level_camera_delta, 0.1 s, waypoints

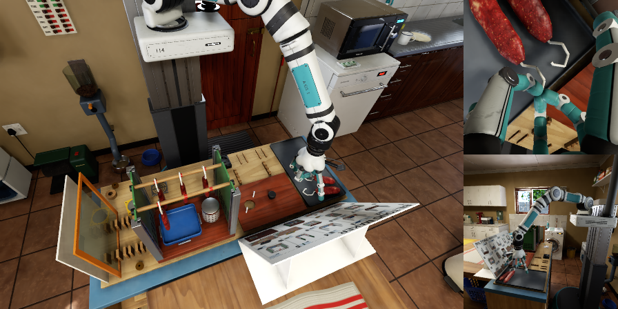R 303 699 489, 1 100 -4, -99 0 -12, 1, tips 0 -9 134, 98 -32 141, 5 6 132, -6 7 132, -101 -33 139. Base. Camera 757, 3 76 65, 100 -4 0

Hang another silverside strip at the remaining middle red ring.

R527453503500500500499t500504496i499500500m498499499r501499499l502500500 B500500500
